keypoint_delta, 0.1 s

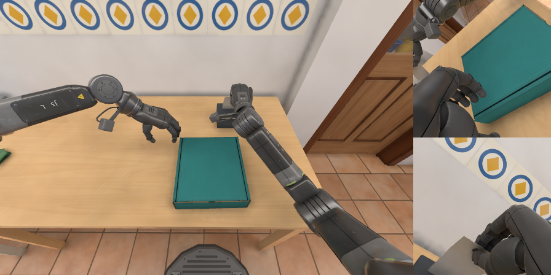R 111 392 569, 0 68 73, 0 -73 68, 0, tips 15 40 124, 21 51 125, 3 51 125, -12 46 120, -28 49 109. L -148 417 362, -1 100 5, -100 0 -9, 55, tips 15 -12 124, 21 -82 126, 4 -82 125, -13 -82 122, -27 -84 110. Base. Head 0 46. Camera 574, 0 75 66, 100 0 0

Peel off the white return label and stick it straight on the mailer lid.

R499491498500500500500500500t501510496i499492497m501497498l500500500 L500500500500500500500500500t500500500i500500500m500501500r500500500l500500500 B500500500
